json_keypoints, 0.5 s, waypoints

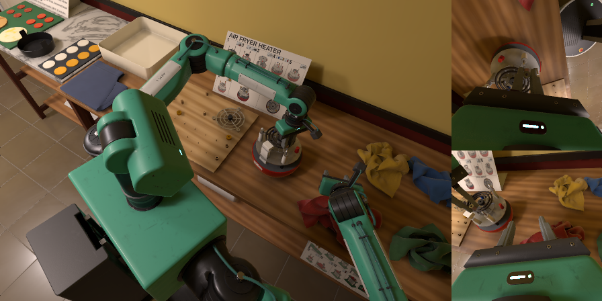R 568 -218 1100, 69 42 -59, 52 -85 0, 52. L 569 -18 1074, -2 0 -100, -95 30 2, 15. Base. Camera -10 -323 1887, 40 43 -81, 74 -67 1
{"right": {"points": [484.8, -268.2, 1171.0, 548.8, -186.9, 1100.4, 586.3, -248.3, 1100.4]}, "left": {"points": [571.7, -17.6, 1194.1, 552.9, -12.4, 1074.5, 585.9, -22.9, 1073.9]}, "base": [0.0, 0.0, 0.000]}

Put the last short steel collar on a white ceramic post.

{"right": {"points": [484.5, -266.6, 1171.6, 548.5, -185.4, 1100.8, 586.0, -246.8, 1100.9]}, "left": {"points": [575.6, -25.0, 1175.5, 564.8, -21.4, 1055.7, 583.7, -28.0, 1055.4]}, "base": [0.1, 0.2, 0.000]}
